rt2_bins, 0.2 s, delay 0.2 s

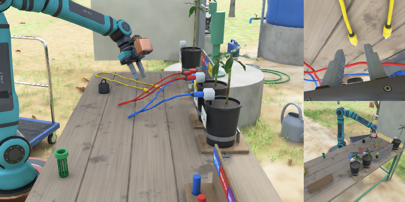R 593 234 67, 40 -41 -82, 72 69 0, 32. Camera 613 -1231 495, 2 94 -35, 100 -2 -1

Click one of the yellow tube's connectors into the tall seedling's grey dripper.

0 134 121 114 128 128 129 181
